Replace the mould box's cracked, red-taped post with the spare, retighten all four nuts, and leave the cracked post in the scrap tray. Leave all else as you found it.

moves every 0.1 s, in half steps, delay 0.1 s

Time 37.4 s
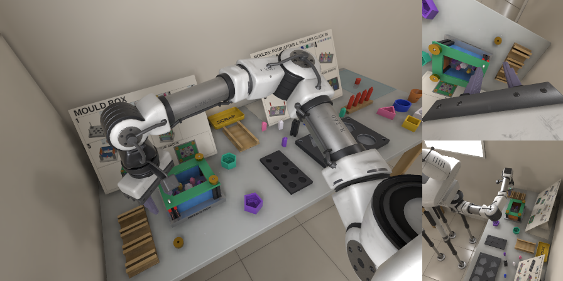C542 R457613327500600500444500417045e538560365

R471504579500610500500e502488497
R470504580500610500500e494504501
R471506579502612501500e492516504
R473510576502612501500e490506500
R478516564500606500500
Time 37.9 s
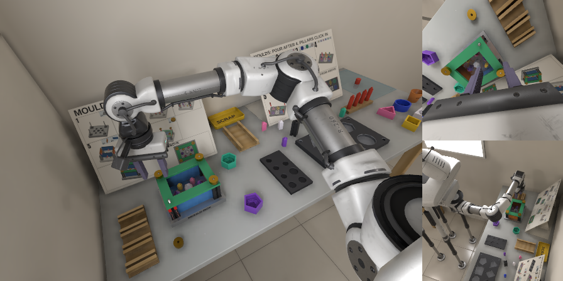C542 R449614348500600499400500506045e537562366

R484532543500598500500
R491540524500580500500
R498532509502554501500
R500518503502530501500
R500506500
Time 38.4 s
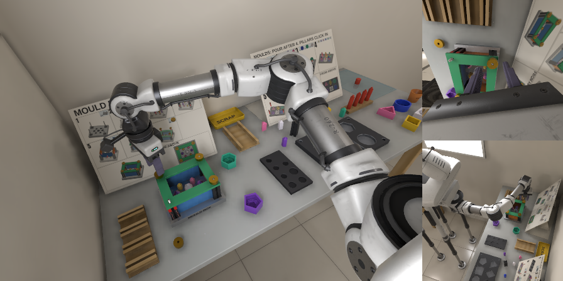C542 R446621359500600499435500576045e535561365

hold
hold
hold
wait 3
R500508500500504500500
R501516498500508500500
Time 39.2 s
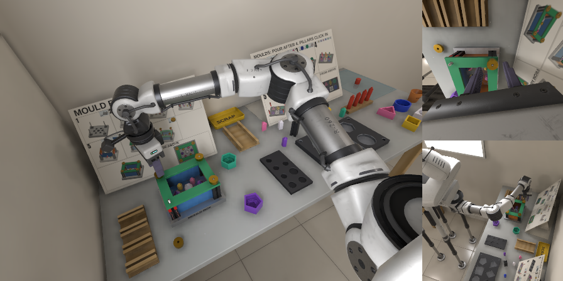C542 R446622359499600500439500579045e535561365

R501522498
R502524501500504500500
R500522500
R500520500500500500460
R500512500500500500460
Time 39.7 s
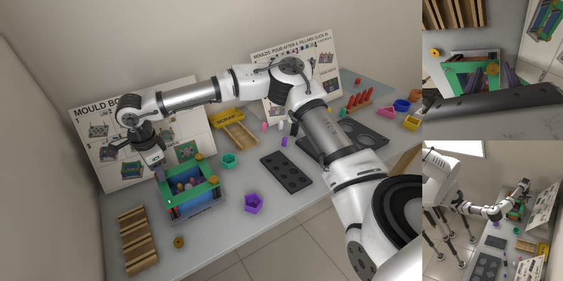C542 R446628358500600500442500582045e535563366

R500504500500500500460
hold
hold
R500500500500500500469
hold
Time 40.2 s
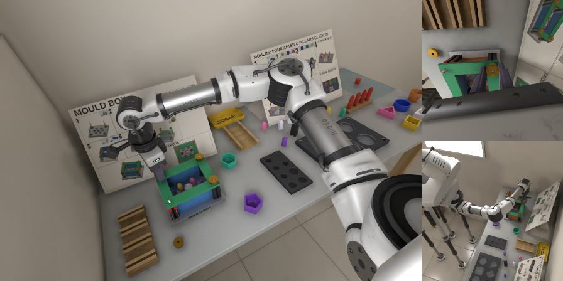C542 R446629359499600500442500582026e535564366

hold
R500500500500492500500
R500500500500450500500
R500500500500406500500
R500500500500384500500
R500500500500380500500
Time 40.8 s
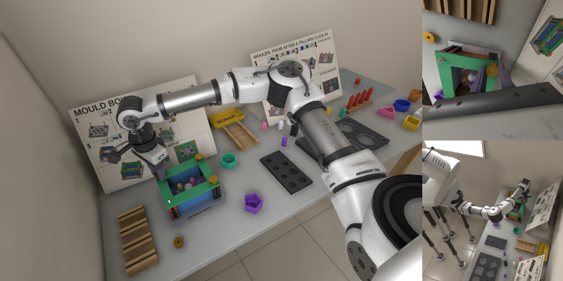C542 R446629359500600500417500556026e535566367

R500500500500378500500
R500500500500378500500e495528506
R500500500500380500500
R500500500500380500500
R500500500500378500500
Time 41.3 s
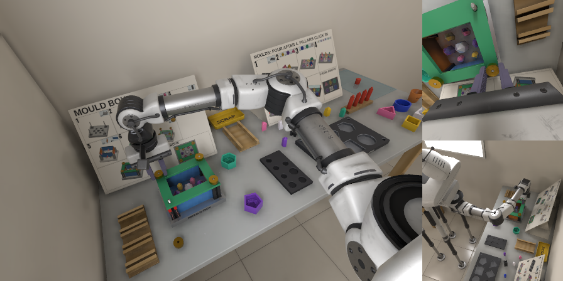C542 R446629359500600500413500450026e535572368

R500500500500378500500
R500500500500380500500
R500500500502380501500
R500500500502380501500
R500498500500378500500
